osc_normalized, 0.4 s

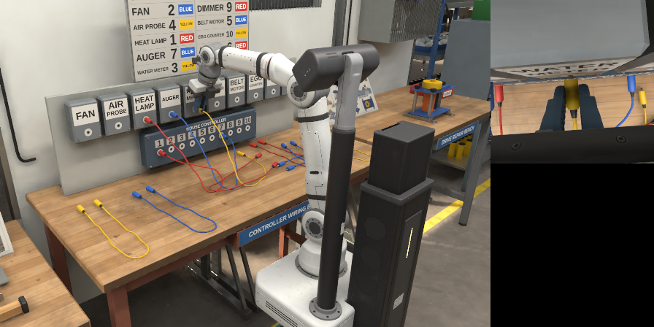R 610 58 223, 43 -1 -90, -1 -100 1, 14. Base. Camera -616 932 661, 68 -61 -40, -67 -75 1

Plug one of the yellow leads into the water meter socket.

[0.015, -0.004, 0.001, 0.000, 0.000, 0.000, 1.00, 0.000, 0.000, 0.000]
